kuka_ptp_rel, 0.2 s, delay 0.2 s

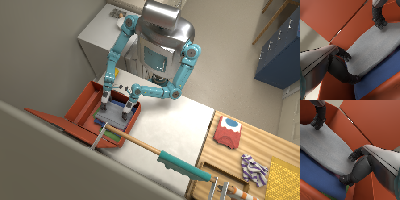R joints 41 19 -36 95 14 -73 29, 589 -133 92, 13 2 -99, 98 16 13, 65, tips 15 7 124, 21 87 125, 4 87 125. L joints 45 6 -49 91 -3 -86 53, 564 38 91, 13 1 -99, -99 -9 -13, 65, tips 15 -7 124, 21 -87 125, 4 -87 125. Torso joints 317. Base. Camera 838 392 1278, -35 -21 -91, -54 84 2

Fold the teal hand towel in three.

R: PTP_REL {A1 -0.13, A2 0.19, A3 0.14, A4 0.53, A5 0.27, A6 -0.47, A7 0.02}
R: GRIP(65.5)
L: PTP_REL {A1 0.18, A2 -0.10, A3 0.04, A4 0.20, A5 0.22, A6 -0.73, A7 -0.25}
L: GRIP(65.6)
